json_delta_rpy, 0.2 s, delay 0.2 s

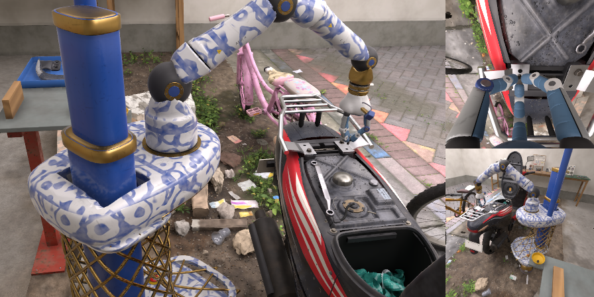R 528 -305 77, -1 0 -100, -37 93 1, 7, tips 0 -12 146, 11 5 145, -10 5 146. Base. Camera -671 -775 705, 68 55 -49, 64 -76 3

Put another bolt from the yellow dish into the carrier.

{"arm": {"position": {"x": 0.0, "y": -0.1, "z": -0.5}, "grip": 0.00}}
